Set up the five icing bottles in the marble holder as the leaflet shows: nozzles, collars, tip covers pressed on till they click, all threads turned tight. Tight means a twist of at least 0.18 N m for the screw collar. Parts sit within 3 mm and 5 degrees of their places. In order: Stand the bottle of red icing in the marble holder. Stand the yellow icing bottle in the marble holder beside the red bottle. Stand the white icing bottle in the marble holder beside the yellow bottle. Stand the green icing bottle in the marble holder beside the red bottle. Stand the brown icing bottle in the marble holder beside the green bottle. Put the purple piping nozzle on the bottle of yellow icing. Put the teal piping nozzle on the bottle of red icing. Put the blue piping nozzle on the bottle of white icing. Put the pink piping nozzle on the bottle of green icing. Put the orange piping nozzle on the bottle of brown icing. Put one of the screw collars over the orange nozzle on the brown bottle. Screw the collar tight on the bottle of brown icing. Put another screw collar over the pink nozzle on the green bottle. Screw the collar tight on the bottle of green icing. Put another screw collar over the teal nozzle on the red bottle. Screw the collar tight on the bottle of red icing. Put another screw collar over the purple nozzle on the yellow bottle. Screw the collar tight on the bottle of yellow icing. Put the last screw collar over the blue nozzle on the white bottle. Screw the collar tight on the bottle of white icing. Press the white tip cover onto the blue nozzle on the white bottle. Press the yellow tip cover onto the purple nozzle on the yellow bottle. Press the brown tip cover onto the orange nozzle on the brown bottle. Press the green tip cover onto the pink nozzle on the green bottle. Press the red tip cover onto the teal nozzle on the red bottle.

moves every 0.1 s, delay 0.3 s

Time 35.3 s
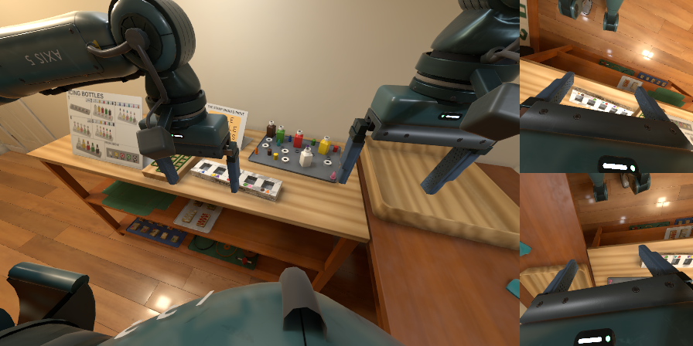C542 R546549296500600500401500516110e613506265 L473559307500600500401500516110e399518302 E510542

hold
B504502504
B515508514
B529515527
B540522538
B547526545
B548527546
B544525542
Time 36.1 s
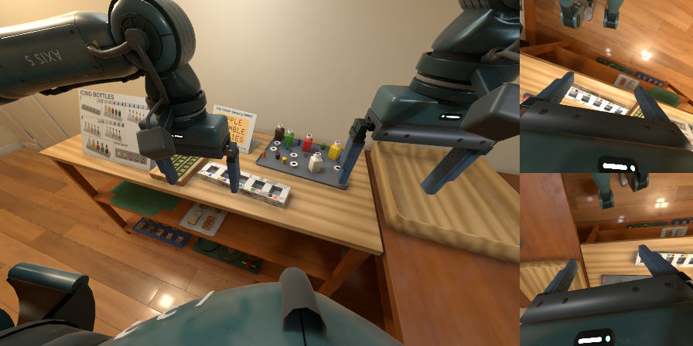C542 R546549296500600500401500516110e614506261 L473559307500600500401500516110e401518302 E510542

B535520534
B523512522
B509504510
B501500508
B500499518
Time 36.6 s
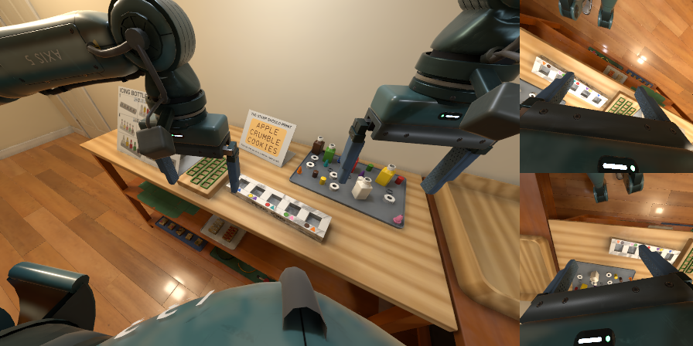C542 R547549296500600499401500516110e614505262 L473560307500600500401500516110e401518301 E510542

B502500533
B505501546
B506501556
B507501565
B507501571
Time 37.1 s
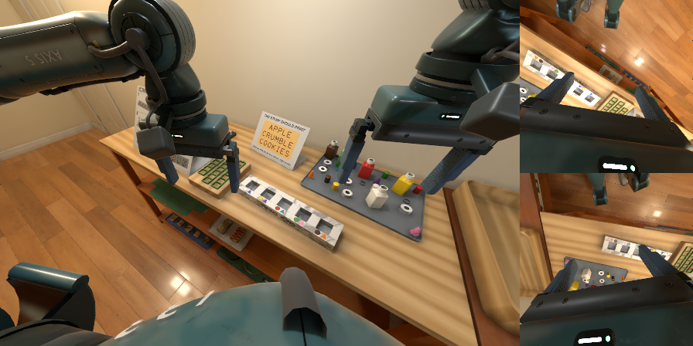C542 R546549296500600500401500516110e613506265 L473559307500600500401500516110e399518302 E510542

B508501576
B508501576
B508501575
B507501572
B507500567
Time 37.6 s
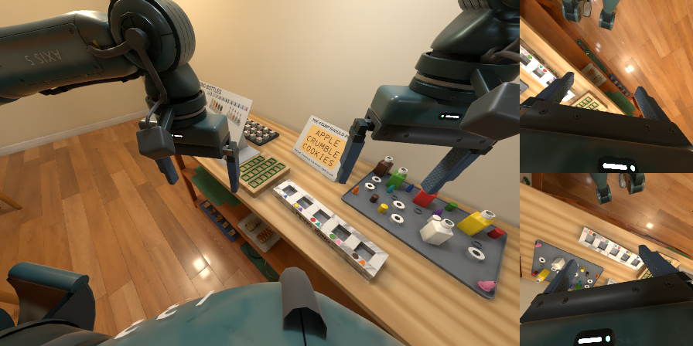C542 R546549296500600500401500516110e613506265 L473559307500600500401500516110e399518302 E510542

B506500558
B505500548
B503501536
B502501524
hold
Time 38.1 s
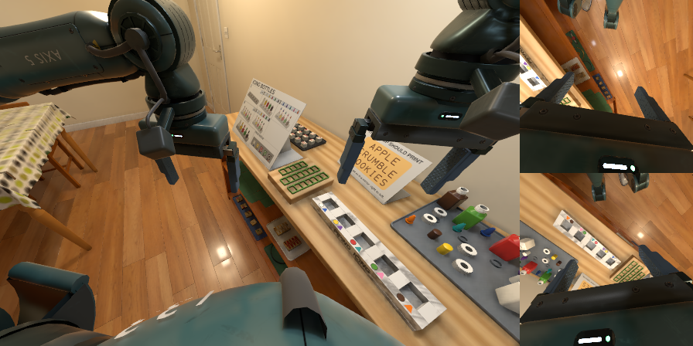C542 R546549296500600500401500516110e614505263 L473559307500600500401500516110e400518304 E510542

hold
hold
hold
hold
E499500
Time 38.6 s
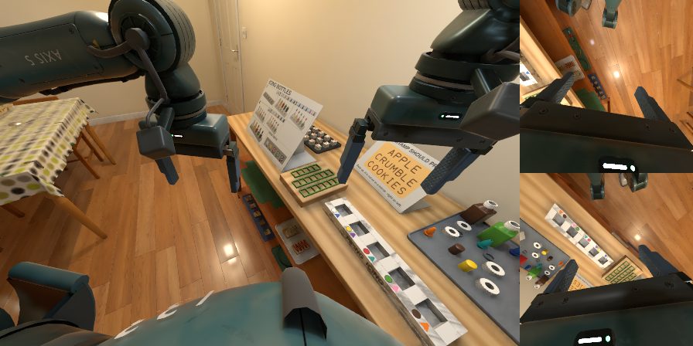C542 R546549296500600500401500516110e613506265 L473559307500600500401500516110e399518302 E510542

E485497
E459492
E424486
E392481
E369477
E360475
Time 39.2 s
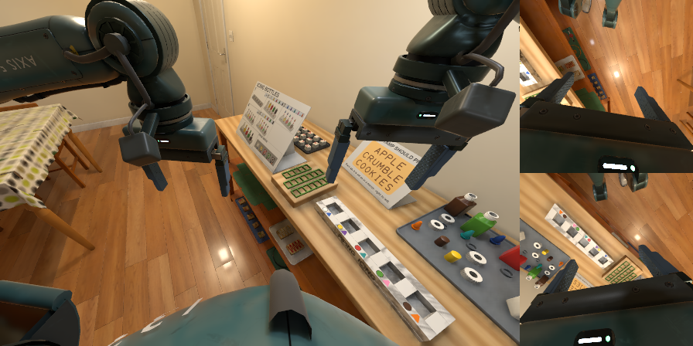C542 R543550299500600500401500511110e611506271 L469560305500600500401500510110e395518296 E507541

E365475
E384478
E414484
hold
hold
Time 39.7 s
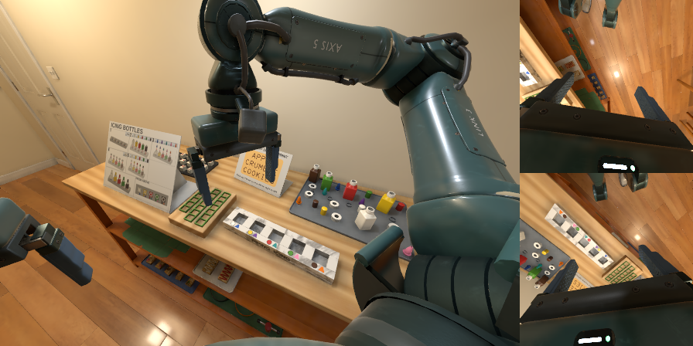C535 R492552310500600500415500448110e563508329 L429562270500600500415500448110e376520218 E469535

hold
hold
hold
hold
hold
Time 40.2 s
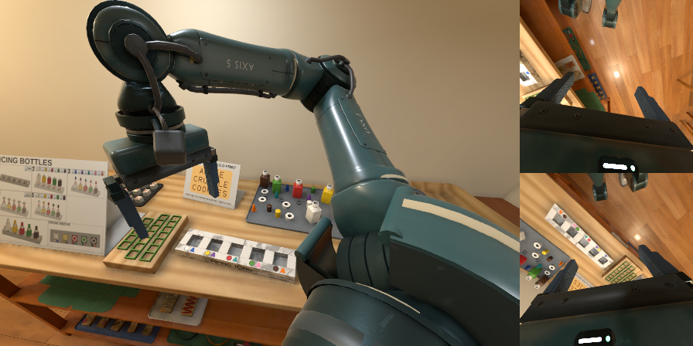C532 R468553303500600500434500425110e530509343 L420563246500600500434500425110e384522182 E452531

R506506509500503500460
R513513519500505500460
R521520530500508500460
R526523538500511500460
R531525545500513500467e548528503
R534525550501513500500e550528498
R536523552501514500500
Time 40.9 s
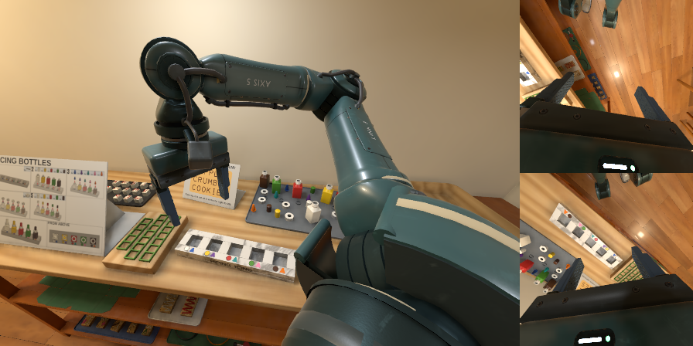C532 R474560313500600500427500432083e538515346 L420563246500600500434500425110e384522182 E452531

R537522553500514500500
R537521554500514500500
R537518554501514499500
R537517554501514499500
R537516555501514500500
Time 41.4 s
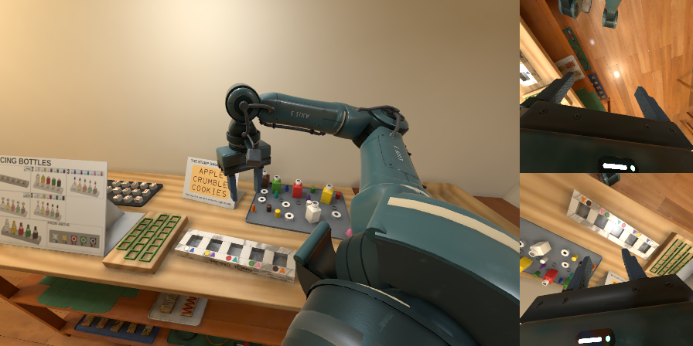C532 R491571336500600499414499450054e564531345 L420563246500600500434500425110e384522182 E452531

R538515555501514500500
R537514554501514500500
R537513555501514500500
R537513555501514500500
R537514555501514500500
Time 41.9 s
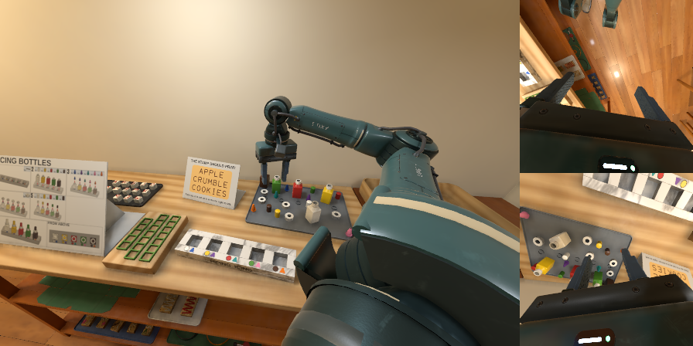C532 R513581368500600499403500476054e578542338 L420563246500600500434500425110e384522182 E452531

R536516554501513500500
R531516550501512500500
R527518544501512500500e484494510
R520519534501509500500e485494508
R514520524501507500500
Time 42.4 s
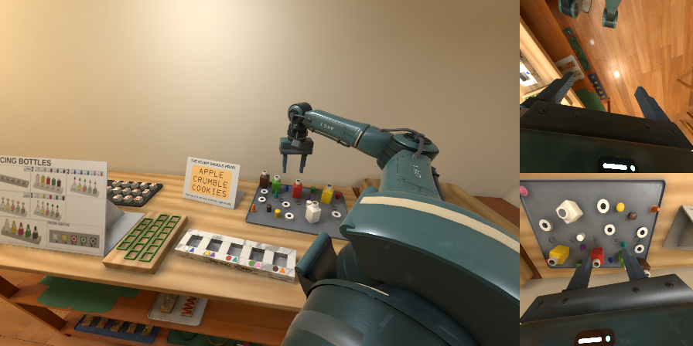C532 R533590396500600499400500501054e579543337 L420563246500600500434500425110e384522182 E452531

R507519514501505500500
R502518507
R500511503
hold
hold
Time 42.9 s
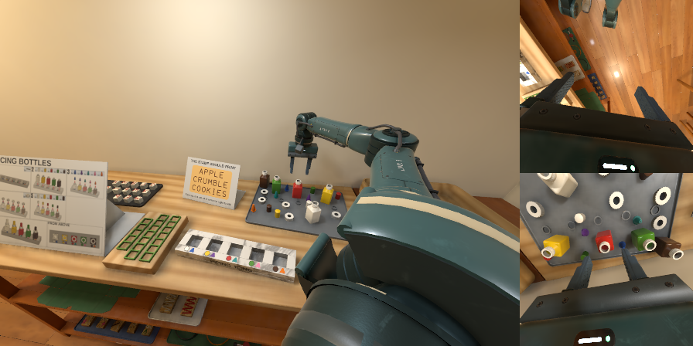C532 R542601409500600499401500515054e572542342 L420564246500600500434500425110e384522182 E452531

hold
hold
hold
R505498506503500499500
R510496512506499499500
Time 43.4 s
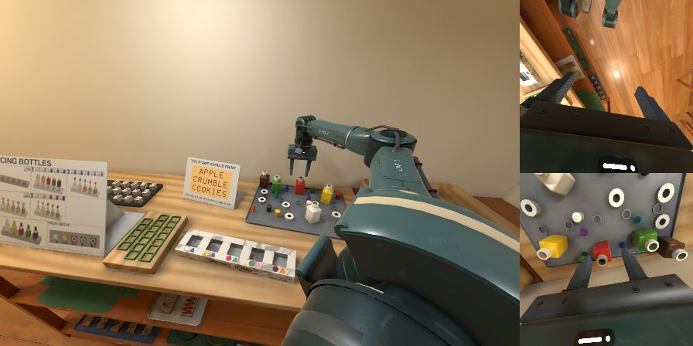C532 R541602410500600500401500515054e572542342 L420564246500600500434500425110e384522182 E452531

R512499514507499499500
R511505512506499498500
R507510508504499499500
R503511503
R501507500
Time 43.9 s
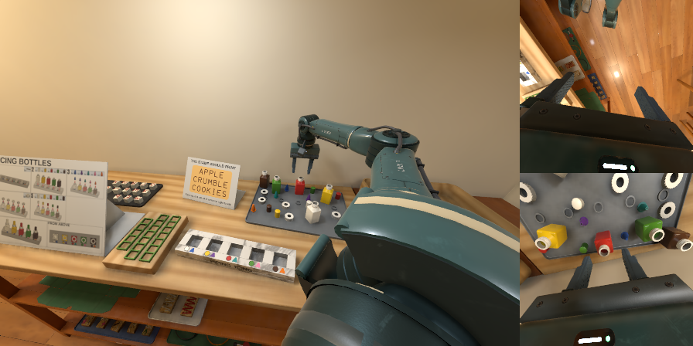C532 R545602414501600508401500513054e573543341 L420564246500600500434500425110e384522182 E452531

hold
R499500500
hold
R500502500
R500510500500502499500
R500519499500503499500
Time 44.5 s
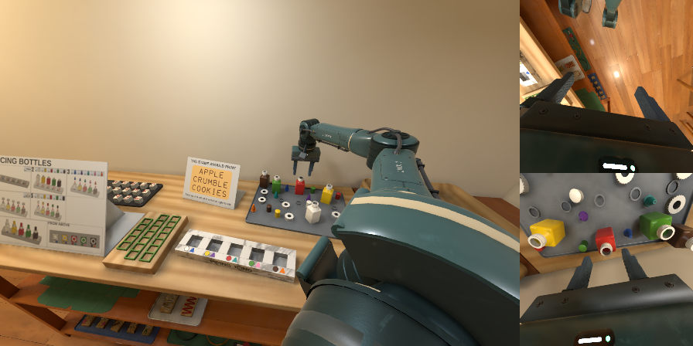C532 R547605416502599510401501513054e573543341 L420564246500600500434500425110e384522182 E452531

R499527500
R500530500
R500525500
R500517500
R500509500
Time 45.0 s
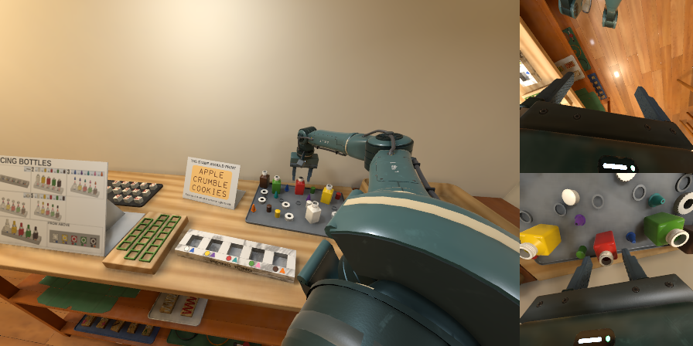C532 R546614416503599510401502515054e572544342 L420564246500600500434500425110e384522182 E452531

R500504500
hold
hold
R500500500
hold
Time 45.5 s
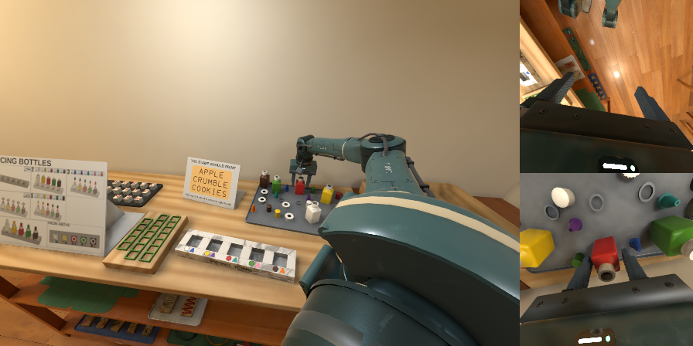C532 R546621415503599510401501515054e570546343 L420564246500600500434500425110e384522182 E452531

R500500500499500500460
R500500500499500500460
R500500500500500500460
R500500500500500500460
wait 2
R499489499
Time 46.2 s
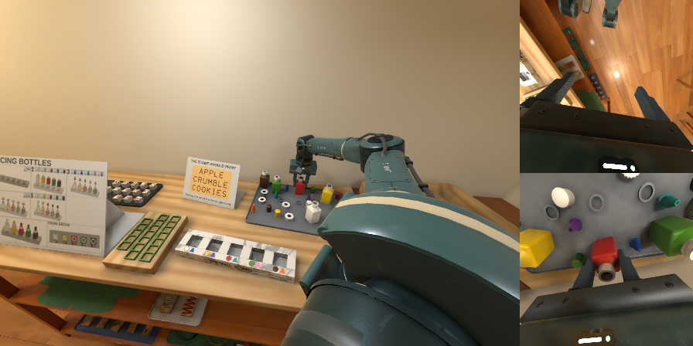C532 R546621416503600509401502515040e570546343 L420564246500600500434500425110e384522182 E452531

R498479497
R493474491
R487475483500501500500
R478477474
R472481465500501500500
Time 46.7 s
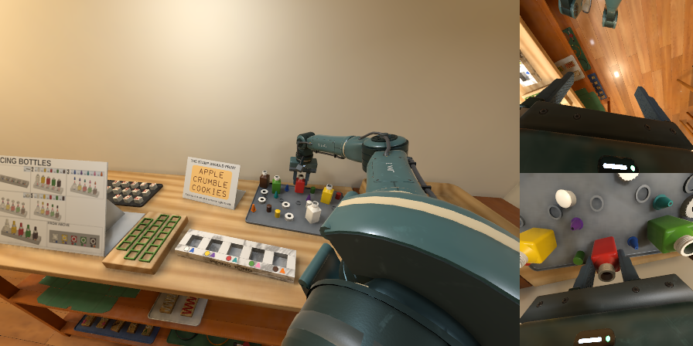C532 R546617415503600509401502515039e571545342 L420564246500600500434500425110e384522181 E452532

R468487460500501500500
R467492459
R466496458499501500500
R465498458
R466497457499501500500
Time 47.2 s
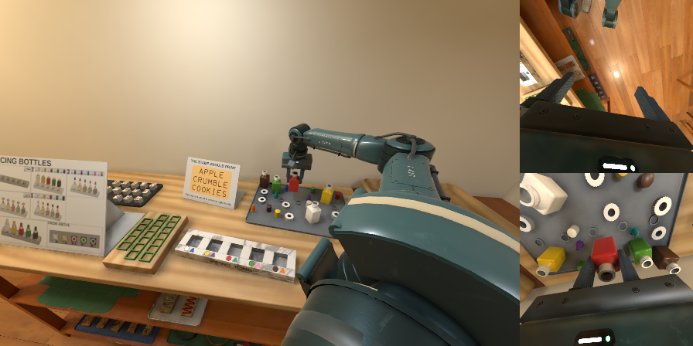C532 R536607402503599510401502517039e580545337 L420564246500600500434500425110e384522182 E452531

R466496458
R465495458500501500500
R465495458e487494509 Le500501500
R465495458499501501500e483491510
R466496458
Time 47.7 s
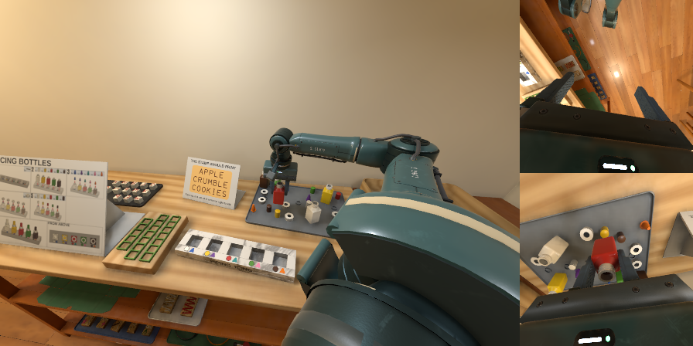C532 R516604377503599510402502518039e580545337 L420564246500600500434500425110e384522182 E452531

R466500457499501500500
R466501458
R466503459500501500500
R468506461e463491514
R473509467499501500500e465492511
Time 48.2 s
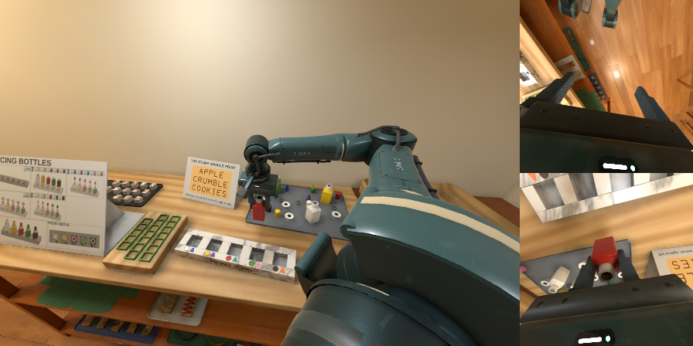C532 R497602355503599510402501520039e570541343 L420563246500600500434500425110e384522182 E452531

R479511474e470495508
R486514484500501501500
R493514491
R498510497
hold
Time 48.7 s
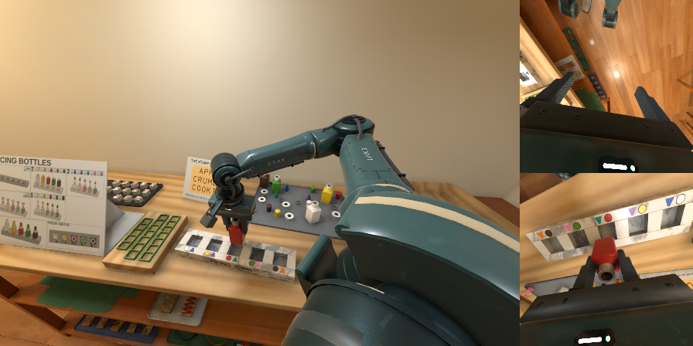C532 R482605336504599510402502522039e551537349 L420564246500600500434500425110e384522182 E452532

hold
R500499500
hold
R500501500
R501503500
R501504500
R501505500
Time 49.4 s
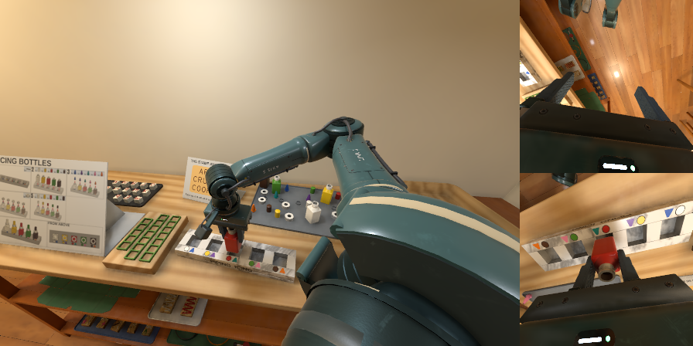C532 R480610334503599510403501522039e548538350 L420564246500600500434500425110e384522182 E452531

R500505500
R500505500
R500505500
R500506500
R500506500
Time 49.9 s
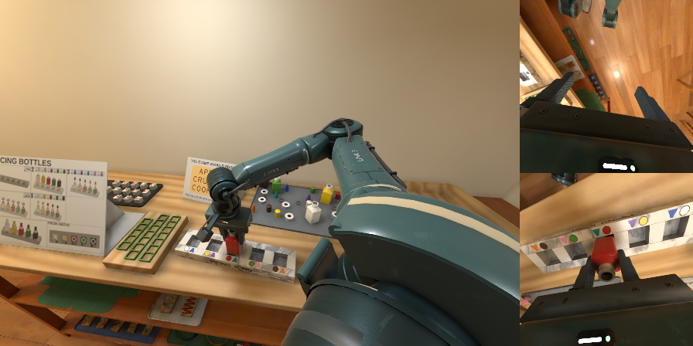C532 R481612334503599510403501522039e548539350 L420564246500600500434500425110e384522182 E452531

R500505500
R500505499
R500506499
R500506499
R500506499
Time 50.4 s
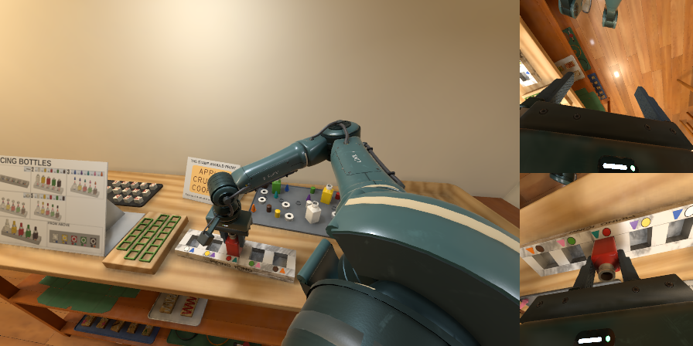C532 R481615334503599510403501522039e547540350 L420564246500600500434500425110e384522182 E452531

R499505499
R499504500
hold
R500501499
hold
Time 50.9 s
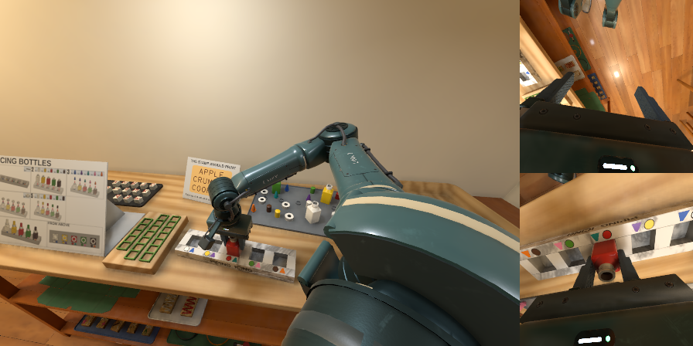C532 R481618334503599510403501522039e546541351 L420564246500600500434500425110e384522182 E452531

hold
R500500500
hold
hold
hold
R500500500500500500512
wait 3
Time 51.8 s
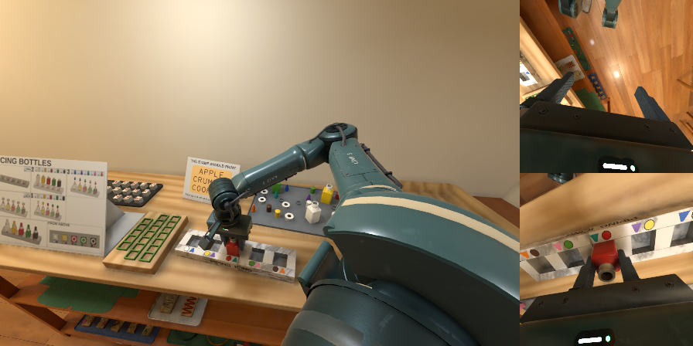C532 R481619334503599510403501522041e547542351 L420564246500600500434500425110e384522182 E452531

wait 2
R500488500
R501475499500500499503
R502468500
R504467503
R512470509499501500500
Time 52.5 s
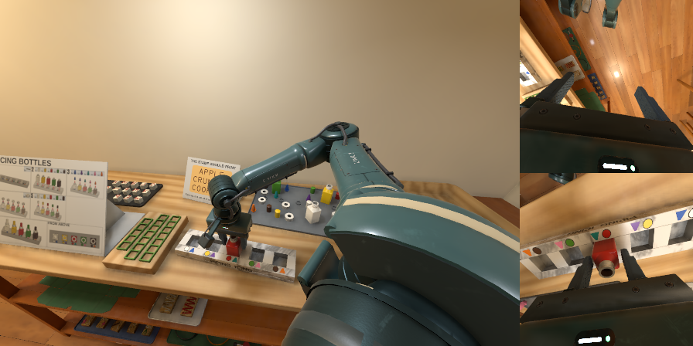C532 R481615334503599510403501522052e547541351 L420564246500600500434500425110e384522182 E452531

R522474515499502500500
R535478525499503501500
R545482532499504500500
R552489537498505500500
R555495539498505500500
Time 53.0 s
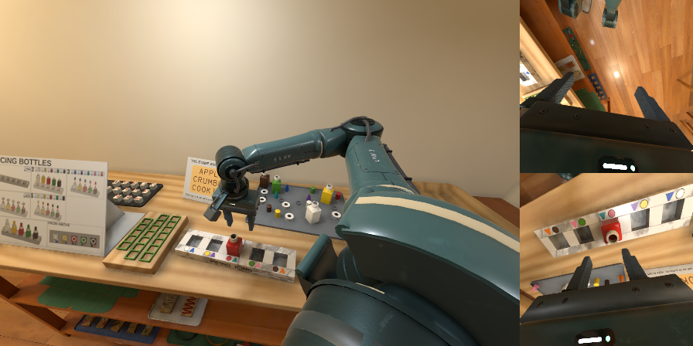C532 R488600339503600509403501524054e556538348 L420564246500600500434500425110e384522182 E452531

R556500540499505500500
R556502540499505500500
R556503539498505500500e526515474
R556503539498505500500e521514478
R555503540499505500500e514509484
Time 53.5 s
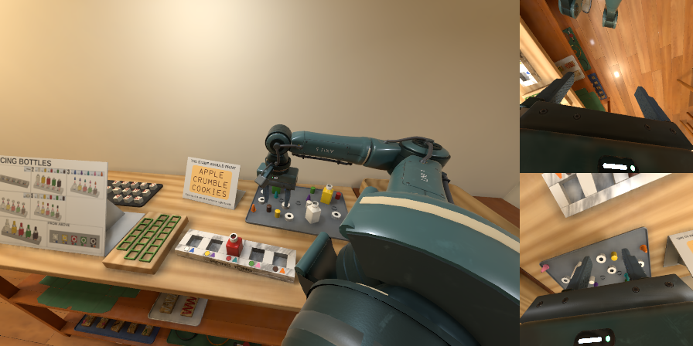C532 R516596359503600506405501533054e583545334 L420564246500600500434500425110e384522182 E452531

R555502540499506500500e509505489
R555502540499506500500e504502495
R555502540499505500500e500500500
R552504538499505500500e496499505
R547506534500504500500
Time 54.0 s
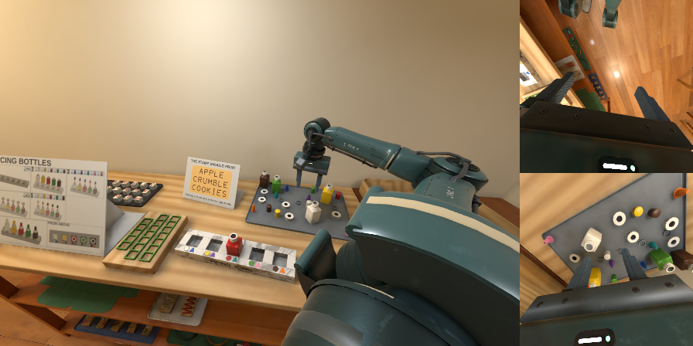C532 R542597377502600502409501541054e593551324 L420563246500600500434500425110e384522182 E452531

R538509529500503500500
R529512522500503499500
R517515515
R508515508501501499500
R503510503
